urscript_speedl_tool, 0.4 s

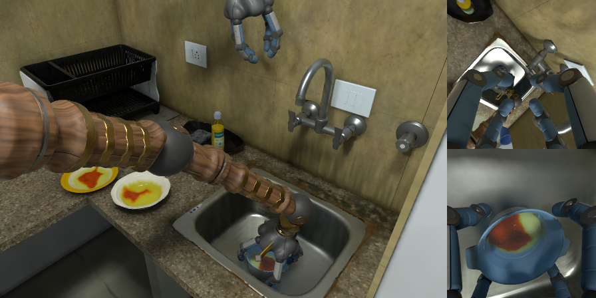R 136 883 690, -21 96 19, -3 -20 98, 139, tips 0 -78 179, 79 -1 179, 0 80 179, -79 -1 179. L 103 278 915, 31 95 4, 61 -23 76, 48, tips 0 33 179, 34 0 179, 0 -34 179, -33 0 179. Camera 1589, 0 55 83, 100 0 0

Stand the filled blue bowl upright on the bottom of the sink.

speedl(in_tool([0.001, 0.001, -0.004, 0.00, 0.00, 0.00]), a=5) # right
rq_move(63) # right
set_thumb([0.000, -0.005, 0.000]) # right
set_index([0.000, 0.000, 0.000]) # right
set_middle([0.000, 0.000, 0.000]) # right
set_ring([-0.003, 0.000, 0.000]) # right
speedl(in_tool([0.000, 0.000, 0.000, 0.00, 0.00, 0.00]), a=5) # left
rq_move(193) # left
set_thumb([0.000, 0.000, 0.000]) # left
set_index([0.000, 0.000, 0.000]) # left
set_middle([0.000, 0.000, 0.000]) # left
set_ring([0.000, 0.000, 0.000]) # left
